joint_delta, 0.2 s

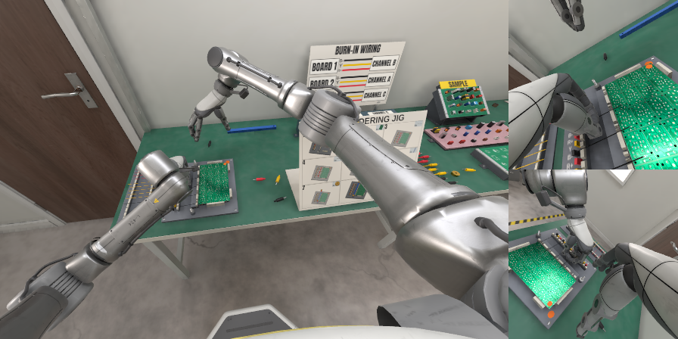R joints 79 17 -53 52 101 -80 -59, 724 56 148, -1 0 -100, -26 97 0, 104, tips 9 -10 133, 25 112 135, 7 113 135, -11 113 131. L joints 27 31 -40 113 11 -85 62, 627 166 16, 4 -10 -99, -99 -13 -3, 0, tips 19 -46 122, 20 -55 123, 7 -47 76, -11 -44 67. Torso joints 711. Base. Camera 134 -10 597, 65 -10 -75, -15 -99 0

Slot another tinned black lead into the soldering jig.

Rt500500500i500500500m500500500r500500500 L498500500498499504500500t500498499i500503498m500500501r500500500 B500500500
